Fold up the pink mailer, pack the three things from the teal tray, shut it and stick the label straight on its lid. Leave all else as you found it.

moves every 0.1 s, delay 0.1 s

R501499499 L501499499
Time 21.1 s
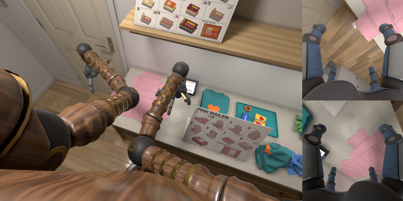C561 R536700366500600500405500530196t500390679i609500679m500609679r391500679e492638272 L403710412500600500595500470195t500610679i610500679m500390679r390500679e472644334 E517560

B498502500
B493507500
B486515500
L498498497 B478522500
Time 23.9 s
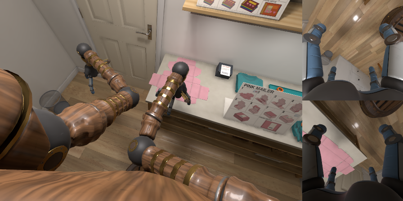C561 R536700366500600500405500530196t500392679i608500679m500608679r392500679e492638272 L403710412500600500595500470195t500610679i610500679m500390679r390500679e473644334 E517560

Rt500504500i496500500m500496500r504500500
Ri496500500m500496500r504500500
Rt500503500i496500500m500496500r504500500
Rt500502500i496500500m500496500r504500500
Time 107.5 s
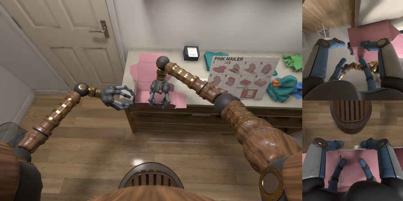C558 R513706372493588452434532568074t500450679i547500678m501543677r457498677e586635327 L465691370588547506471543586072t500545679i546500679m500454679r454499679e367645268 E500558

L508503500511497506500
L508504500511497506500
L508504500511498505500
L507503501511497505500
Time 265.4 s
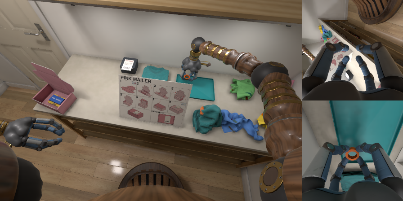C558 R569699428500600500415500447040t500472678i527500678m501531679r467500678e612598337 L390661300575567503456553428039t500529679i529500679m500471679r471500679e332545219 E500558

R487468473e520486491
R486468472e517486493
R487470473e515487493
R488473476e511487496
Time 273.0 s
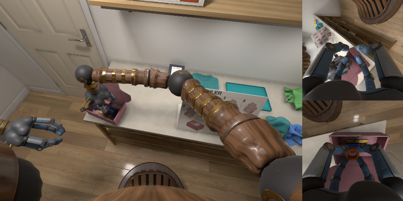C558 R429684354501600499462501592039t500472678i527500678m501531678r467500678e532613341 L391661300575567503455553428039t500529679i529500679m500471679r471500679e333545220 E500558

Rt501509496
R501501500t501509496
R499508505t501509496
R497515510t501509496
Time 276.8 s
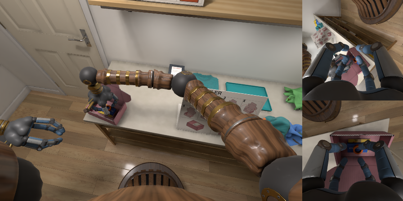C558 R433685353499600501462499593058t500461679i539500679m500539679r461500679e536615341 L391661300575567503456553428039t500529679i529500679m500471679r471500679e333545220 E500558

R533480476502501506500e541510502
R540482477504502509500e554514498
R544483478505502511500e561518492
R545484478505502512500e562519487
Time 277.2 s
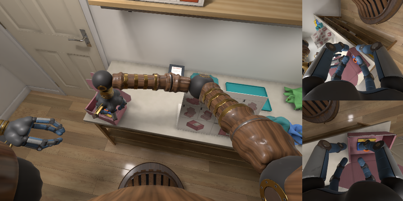C558 R447677343488599507465490593058t500461679i539500679m500539679r461500679e556620341 L391661300575567503456553428039t500529679i529500679m500471679r471500679e333545220 E500558

R544484480504502512500e562519482
R543483483504502512500e561510482
R541481492505502512500e562502482
R540479501505502512500e561502477
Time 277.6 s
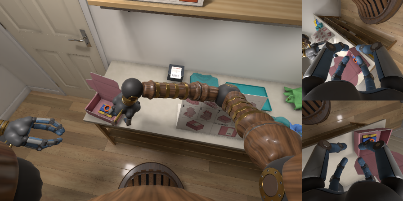C558 R465669336469594515471476593058t500461679i539500679m500539679r461500679e584627334 L390661301575567503456553428039t500529679i529500679m500471679r471500679e332545220 E500558

R537479510504502512500e556503473
R534479515504502511500e550501472
R531479517504502510500e544500472
R528481516504502510500e539500471
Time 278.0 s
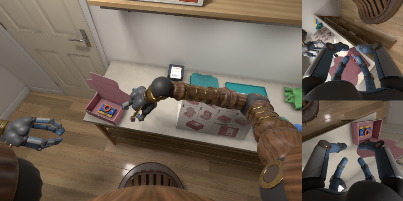C558 R479659342454586523479464591058t500461679i539500679m500539679r461500679e609628322 L390661301575567503456553428039t500529679i529500679m500471679r471500679e332545220 E500558

R522485513504502508500
R516489509503501505500
R509494504501500503500
hold
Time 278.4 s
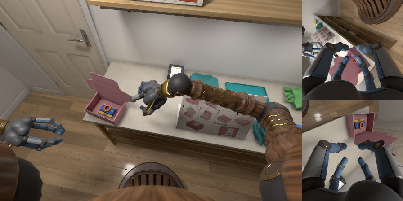C558 R487653347446579528485458590058t500461679i539500679m500539679r461500679e623628312 L390661301575567503456553428039t500529679i529500679m500471679r471500679e332545220 E500558

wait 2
R501499499
hold
R502499500
B500501500
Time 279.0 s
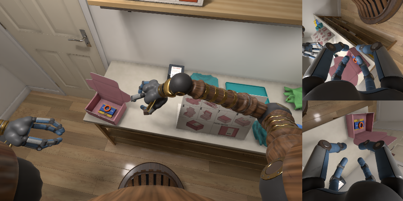C558 R488653347445579528485458590058t500461679i539500679m500539679r461500679e624628311 L390661301575567503456553428039t500529679i529500679m500471679r471500679e332545220 E500558

R502500500 B499502499
R502500499 B499502499
R502499499 B499503499
R503499500
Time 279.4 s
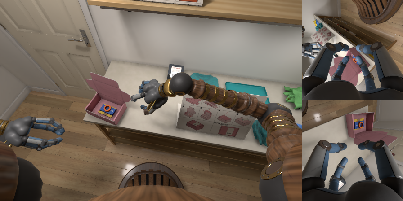C558 R488653348445579528485458590058t500461679i539500679m500539679r461500679e625628310 L390661301575567503455553428039t500529679i529500679m500471679r471500679e332545220 E500558

R503500501 B499503499
R504500500 B498504498
R504499500 B498505498
R504499500500499500500 B498504498
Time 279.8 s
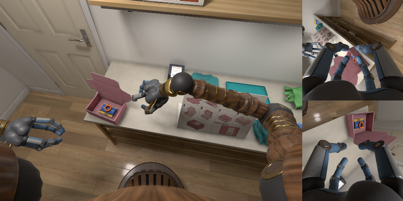C558 R489653348445579528485458590058t500461679i539500679m500539679r461500679e625627309 L390661301574567503456553428039t500529679i529500679m500471679r471500679e332545220 E500558

R504499501 B498505498
R505499502 B498506498
R505499502 B498506498
R505500501 B497506497
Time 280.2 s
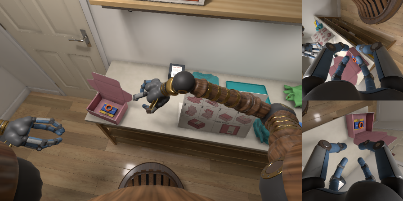C558 R490653349445579527484458590058t500461679i539500679m500539679r461500679e627627309 L390661301574567503456553428039t500529679i529500679m500471679r471500679e332545220 E500558

R506500501500499500500 B497506497
R506499501 B497507497
R506499502 B497507497
R506500503501499500500 B497508497
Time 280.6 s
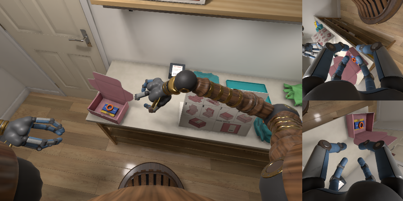C558 R492653350445579527484458589058t500461679i539500679m500539679r461500679e629626308 L390661301575567503456553428039t500529679i529500679m500471679r471500679e332545220 E500558

R506500503 B497508497
R506499502 B497509496
R506499502e505494500 B497509496
R507499502500499500500e506493499 B496509496
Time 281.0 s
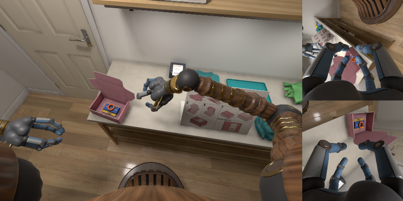C558 R495653352445579527483458589058t500461679i539500679m500539679r461500679e631625307 L390661301575567503456553428039t500529679i529500679m500471679r471500679e332545220 E500558

R508499503 B496510496
R508499503500499500500 B496510496
R507499503 B496510496
R507500504500499500500 B496511495
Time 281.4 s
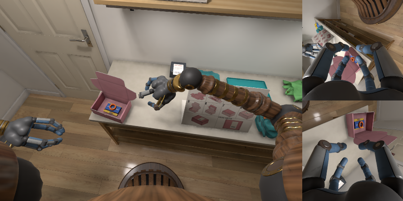C558 R497653353444579526481458589058t500461679i539500679m500539679r461500679e633623306 L390661301575567503456553428039t500529679i529500679m500471679r471500679e332546220 E500558

R508500504 B496511495
R509500504500499500500 B495511495
R509499503 B495512495
R509499503500499501500 B495512495
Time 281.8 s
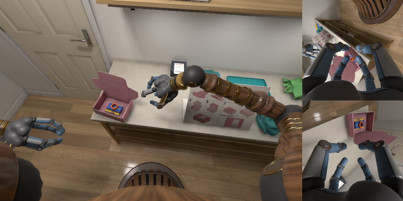C558 R500653355444579525480458589058t500461679i539500679m500539679r461500679e636621304 L390661301575567503456553428039t500529679i529500679m500471679r471500679e332545220 E500558

R508499504 B495512495
R509499505500499500500 B495513495
R509499504 B495513494
R508500505500499500500 B495513494
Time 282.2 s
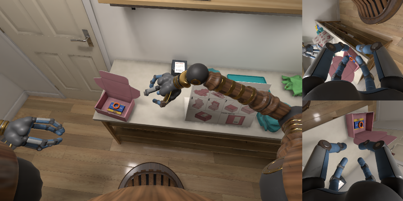C558 R504653358443579524479458588058t500461679i539500679m500539679r461500679e638620302 L390661301574567503455553428039t500529679i529500679m500471679r471500679e331545220 E500558

R509500505500498500500 B495513495
R510499505e506492500 B495514495
R510499504500499500500 B494514494
R510500505500499500500 B494514494
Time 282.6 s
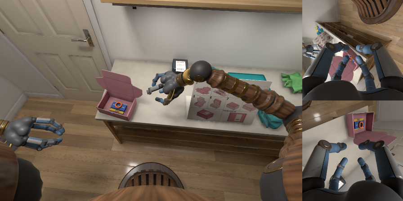C558 R507653360443579523477458588058t500461679i539500679m500539679r461500679e640617301 L390661301574567503455553428039t500529679i529500679m500471679r471500679e332545220 E500558

R510500505500499500500 B494514494
R510499505500499500500 B494515494
R509499505500498500500 B494515493
R509499506 B495515494
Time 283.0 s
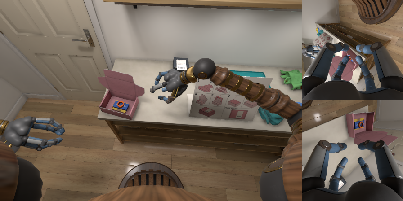C558 R511653363443579522476458588058t500461679i539500679m500539679r461500679e643615300 L390661301574567503455553428039t500529679i529500679m500471679r471500679e332545220 E500558

R510500507500499500500 B495515494
R511500506 B494515494
R511499505500499500500 B493515493
R511499506501498500500e504493499 B494516493
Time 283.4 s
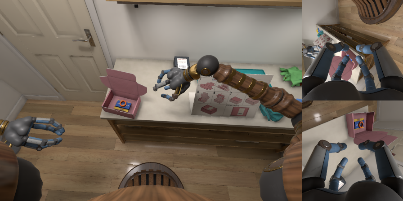C558 R515653366442579520474459587058t500461679i539500679m500539679r461500679e645614299 L390661301575567503456553428039t500529679i529500679m500471679r471500679e332545220 E500558

R510499506e504493500 B494516493
R509500507500499500500 B494516494
R510500507 B494516494
R511499506500499500500 B494516493
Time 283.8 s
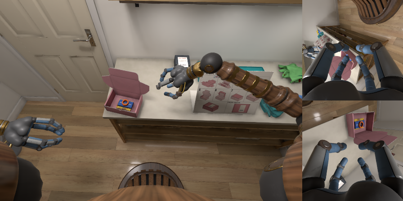C558 R519653369442579520472458586058t500461679i539500679m500539679r461500679e646611298 L390661301575567503456553428039t500529679i529500679m500471679r471500679e332545220 E500558

R511499506500498500500 B493516493
R511499507 B493516493
R510499506500499500500 B494516493
R510500507500499500500 B494516493
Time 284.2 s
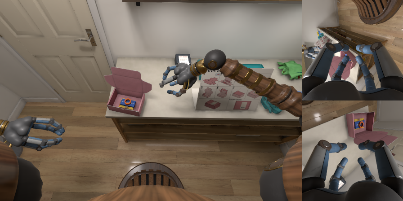C558 R523653372442579518470458586058t500461679i539500679m500539679r461500679e647610297 L390661301574567503455553428039t500529679i529500679m500471679r471500679e332545220 E500558

R510500508500498500500 B493516493
R510499507e502495501 B493516493
R510499506500499500500e502495501 B494517493
R510500507500499500500e501497501 B494517493
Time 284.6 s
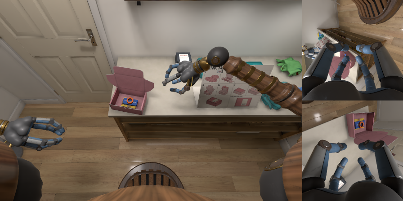C558 R527653376441579517468458585058t500461679i539500679m500539679r461500679e648609297 L390661301575567503456553428039t500529679i529500679m500471679r471500679e332545220 E500558

R509500507500498500500e502498500 B494516493
R510500507e501498500 B493516494
R511499507500499500500e501498501 B493516494
R510499507501499500500e501498501 B494516493
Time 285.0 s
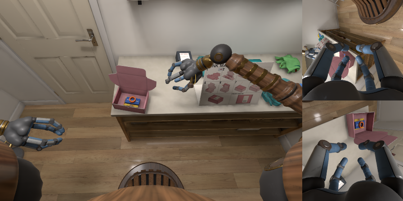C558 R531653379441579515466459585058t500461679i539500679m500539679r461500679e649608297 L390661301575567503456553428039t500529679i529500679m500471679r471500679e332545220 E500558

R509499507501499500500e500498502 B494516493
R510499508500499500500e500497502 B494516493
R510500508500498500500e499498503 B494516493
R509499507e499498503 B494516493
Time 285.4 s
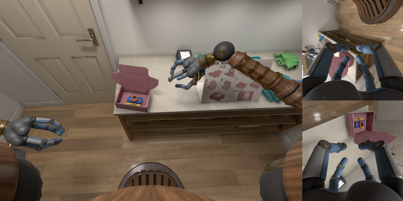C558 R535653383441579515465458584058t500461679i539500679m500539679r461500679e649606298 L390661301574567503456553428039t500529679i529500679m500471679r471500679e332545220 E500558

R509500507500499500500e499498503 B493516494
R509499506500499500500 B493516494
R510499507500499500500 B494516493
R509499507500499500500 B494515493
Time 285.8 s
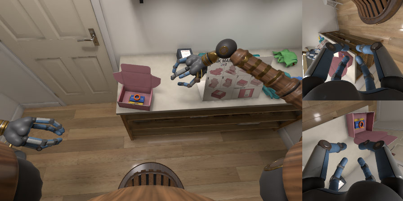C558 R539653386440579513463458583058t500461679i539500679m500539679r461500679e649606298 L390661300574567503455553428039t500529679i529500679m500471679r471500679e332545220 E500558

R509500508500499500500 B494515494
R509500507500499500500 B494515494
R509499507500499500500 B494515493
R508499506500498500500 B494515493
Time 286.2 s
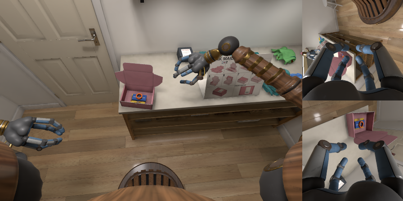C558 R543653390440579512462458582058t500461679i539500679m500539679r461500679e649605299 L390661301574567503456553428039t500529679i529500679m500471679r471500679e331545220 E500558

R509499506 B494515494
R508499507501499500500 B495514494
R507500507 B495514494
R508500507500499500500e499496505 B495514495
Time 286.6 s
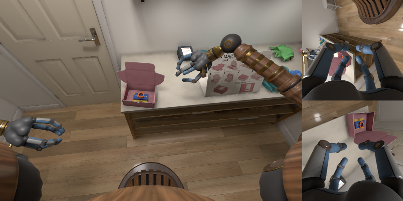C558 R546653394440579511460458581058t500461679i539500679m500539679r461500679e648605301 L390661301575567503456553428039t500529679i529500679m500471679r471500679e332545220 E500558

R508500506e499495505 B494513495
R508499506500499500500 B494513494
R508499506 B495513494
R508500506500499500500 B495513495
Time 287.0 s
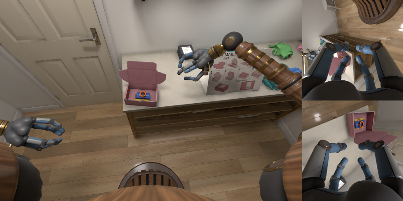C558 R549653397439579510459458581058t500461679i539500679m500539679r461500679e648603302 L390661300575567503455553428039t500529679i529500679m500471679r471500679e332545220 E500558

R506500506 B495513495
R506499506501499500500 B495512495
R506498505501499500500 B496512495
R507499505500499500500 B496512495
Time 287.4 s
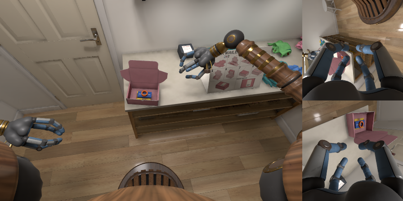C558 R552653400439579509457458580058t500461679i539500679m500539679r461500679e647603303 L390661301575567503456553428039t500529679i529500679m500471679r471500679e332545220 E500558

R507500506500499500500 B495511495
R506500506500499500500 B495511495
R507499505500499500500 B496511495
R506499504 B496510496
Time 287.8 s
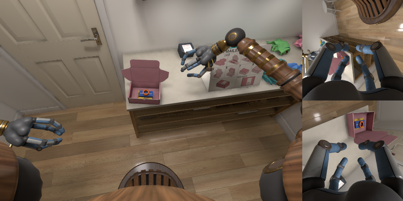C558 R554653403439579508456458579058t500461679i539500679m500539679r461500679e646603305 L390661300574567503455553428039t500529679i529500679m500471679r471500679e332545220 E500558

R505500505500499500500 B496509496
R505500504 B496510496
R506499504 B496510496
R505499504501499500500 B497509496
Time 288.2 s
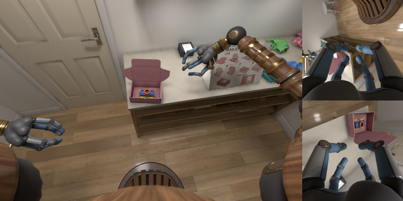C558 R556653405439579507455458579058t500461679i539500679m500539679r461500679e645602306 L390661300574567503455553428039t500529679i529500679m500471679r471500679e331545220 E500558

R504499504e498495506 B497508496
R505500504 B497508497
R505499504500500500500 B497508497
R504499503500499500500 B497507497
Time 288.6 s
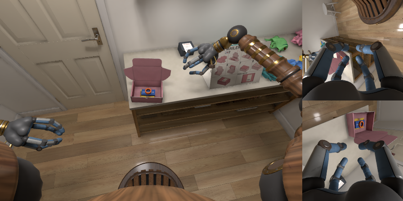C558 R558653407439579507454458578058t500461679i539500679m500539679r461500679e645601308 L390661300575567503456553428039t500529679i529500679m500471679r471500679e332545220 E500558

R504499503 B497507497
R504500502 B497507497
R504500502 B498506497
R503499502 B498505498
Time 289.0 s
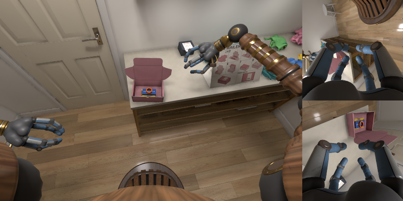C558 R559653409439579506453458578058t500461679i539500679m500539679r461500679e644601309 L390661300574567503455553428039t500529679i529500679m500471679r471500679e331545220 E500558

R503499502500499500500 B498505498
R503500502 B498505498
R503499501 B498505498
R503499501 B498504498
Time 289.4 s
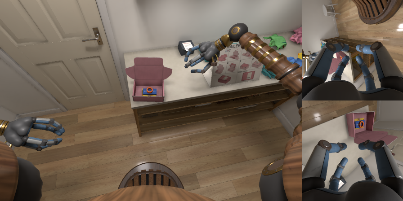C558 R560653411439579505453458577058t500461679i539500679m500539679r461500679e643600310 L390661300574567503455553428039t500529679i529500679m500471679r471500679e331545220 E500558

R503499501 B498503499
B499503499
R502500500 B499503499
R502500501 B499502499
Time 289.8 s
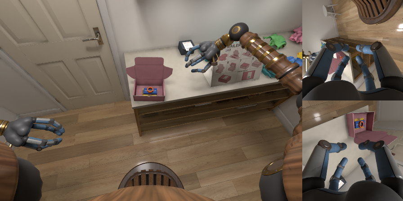C558 R561653411439579505453458577058t500461679i539500679m500539679r461500679e643600311 L390661300575567503455553428039t500529679i529500679m500471679r471500679e332545220 E500558

B499502499
R502499499
R502499499
R501499500500499500500
